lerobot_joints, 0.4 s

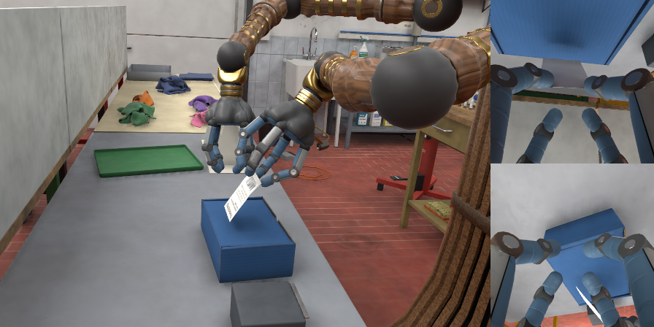R joints 42 92 -111 106 92 -57 -61, 657 -123 165, 2 23 -97, -52 83 19, 48, tips 0 -34 178, 33 0 178, 0 33 178, -33 0 178. L joints 31 76 -104 128 36 -102 67, 617 53 217, 59 14 -80, -73 53 -44, 48, tips 0 34 178, 45 0 179, 0 -33 178, -33 0 178. Torso joints 413. Base. Camera 783 987 558, -14 -93 -33, -99 13 6
{"right_j1.pos": 42.5, "right_j2.pos": 92.1, "right_j3.pos": -111.0, "right_j4.pos": 105.6, "right_j5.pos": 91.8, "right_j6.pos": -56.5, "right_j7.pos": -60.6, "right_grip.pos": 24, "right_thumb_x.pos": 0.0, "right_thumb_y.pos": -33.9, "right_thumb_z.pos": 178.1, "right_index_x.pos": 32.7, "right_index_y.pos": 0.1, "right_index_z.pos": 177.9, "right_middle_x.pos": -0.1, "right_middle_y.pos": 33.5, "right_middle_z.pos": 177.9, "right_ring_x.pos": -32.7, "right_ring_y.pos": 0.0, "right_ring_z.pos": 178.1, "left_j1.pos": 30.7, "left_j2.pos": 76.2, "left_j3.pos": -104.0, "left_j4.pos": 127.7, "left_j5.pos": 35.6, "left_j6.pos": -101.6, "left_j7.pos": 66.7, "left_grip.pos": 24, "left_thumb_x.pos": 0.0, "left_thumb_y.pos": 34.0, "left_thumb_z.pos": 178.2, "left_index_x.pos": 44.8, "left_index_y.pos": -0.2, "left_index_z.pos": 178.6, "left_middle_x.pos": 0.0, "left_middle_y.pos": -33.3, "left_middle_z.pos": 178.0, "left_ring_x.pos": -33.1, "left_ring_y.pos": -0.1, "left_ring_z.pos": 178.1, "t1.pos": 413.0, "forward.pos": 0.0, "left.pos": 0.0, "turn_left.pos": 0.0}

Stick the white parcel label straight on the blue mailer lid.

{"right_j1.pos": 36.4, "right_j2.pos": 90.5, "right_j3.pos": -110.8, "right_j4.pos": 97.4, "right_j5.pos": 95.0, "right_j6.pos": -59.1, "right_j7.pos": -67.2, "right_grip.pos": 18, "right_thumb_x.pos": 0.0, "right_thumb_y.pos": -25.3, "right_thumb_z.pos": 178.7, "right_index_x.pos": 26.3, "right_index_y.pos": 0.1, "right_index_z.pos": 178.5, "right_middle_x.pos": -0.1, "right_middle_y.pos": 27.2, "right_middle_z.pos": 178.5, "right_ring_x.pos": -25.7, "right_ring_y.pos": 0.0, "right_ring_z.pos": 178.6, "left_j1.pos": 26.1, "left_j2.pos": 75.6, "left_j3.pos": -104.0, "left_j4.pos": 124.5, "left_j5.pos": 34.1, "left_j6.pos": -104.7, "left_j7.pos": 68.7, "left_grip.pos": 24, "left_thumb_x.pos": 0.0, "left_thumb_y.pos": 33.4, "left_thumb_z.pos": 178.2, "left_index_x.pos": 44.8, "left_index_y.pos": -0.2, "left_index_z.pos": 178.5, "left_middle_x.pos": 0.0, "left_middle_y.pos": -33.1, "left_middle_z.pos": 178.1, "left_ring_x.pos": -32.7, "left_ring_y.pos": -0.1, "left_ring_z.pos": 177.9, "t1.pos": 412.8, "forward.pos": -0.1, "left.pos": 0.0, "turn_left.pos": 0.0}
